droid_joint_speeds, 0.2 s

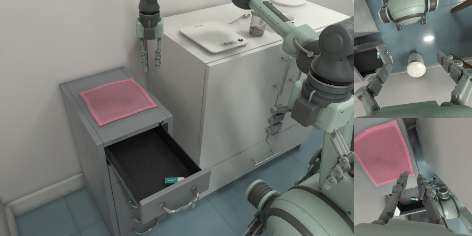R joints 34 106 -29 90 103 -96 -66, 376 -618 761, 0 0 -100, -85 52 0, 26. L joints 120 22 -85 104 121 -98 85, 407 -4 870, 0 0 -100, 0 100 0, 116. Torso joints 129. Camera 809 192 1283, -43 -64 -63, -84 54 2

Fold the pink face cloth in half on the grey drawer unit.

[-0.02, -0.14, -0.05, -0.27, -0.11, 0.00, -0.91, 0.78, 0.00, 0.00, 0.00, 0.00, 0.00, 0.00, 0.00, 0.00, 0.000]
